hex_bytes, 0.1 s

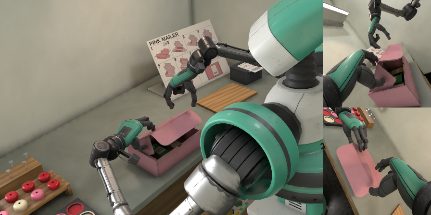R 17 611 1070, 5 100 -3, -98 6 18, 61, tips 15 9 124, 24 85 125, 6 85 125, -10 40 66, -21 39 60. L -112 675 973, 37 73 58, -38 69 -62, 51, tips 15 -14 124, 24 -79 125, 7 -80 125, -10 -41 66, -21 -39 60. Base. Camera 808, -5 50 86, 100 9 0

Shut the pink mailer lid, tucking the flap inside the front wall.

8528248068238088C85EB8008008008008008008008008008008008008008008008008008008008008007FE800800800800800800800800800800800800800800800800800800
